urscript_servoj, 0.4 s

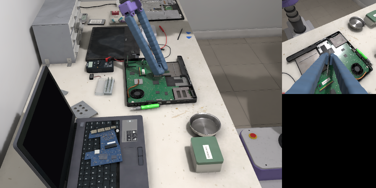R joints 6 70 52 15 85 -153, 802 23 67, -40 31 -86, 62 79 -1, 2. Torso joints 193. Camera 930 1051 748, -3 -78 -62, -100 6 -2
servoj([0.1102, 1.2260, 0.9006, 0.2654, 1.4829, -2.6700])
rq_move(252)
set_torso([0.193])

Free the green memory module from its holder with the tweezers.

servoj([0.1402, 1.1215, 1.1257, 0.3451, 1.2431, -2.4900])
rq_move(255)
